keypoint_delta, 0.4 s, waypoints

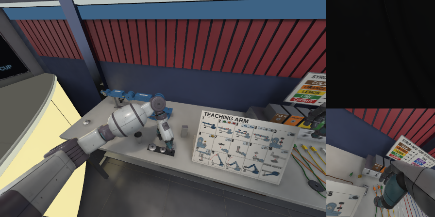R 663 371 318, 0 100 -1, 55 1 84, 54, tips 21 21 153, 30 95 154, 5 96 154. L 7 578 377, -4 100 5, -57 -6 82, 30, tips 24 -23 133, 24 -93 135, 9 -54 93. Base. Head 3 39. Camera 1483, 0 63 78, 100 0 0

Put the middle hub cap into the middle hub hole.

R500500499498500498502500505t500500500i501499500m500500500 L504519500507503493506497481t500500500i500499500m500500499
